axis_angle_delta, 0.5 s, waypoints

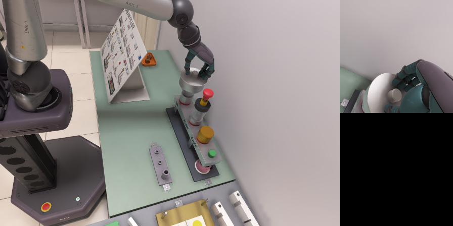R 605 -94 1059, 0 0 -100, 99 -15 0, 38, tips 15 20 124, 21 73 126, 3 74 126, -12 74 122, -28 76 110. Base. Camera 258 -582 1476, 34 56 -75, 93 -31 19

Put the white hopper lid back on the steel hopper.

position: -0.2 -0.2 2.0; rotation: 0.90 -0.44 -0.06 0.1; gripper: 4.5; thumb: 0.0 -0.6 0.0; index: 0.0 0.6 0.0; middle: 0.1 0.5 0.0; ring: 0.0 0.6 0.0; little: 0.1 0.6 0.0
base: 0.0 0.0 0.0
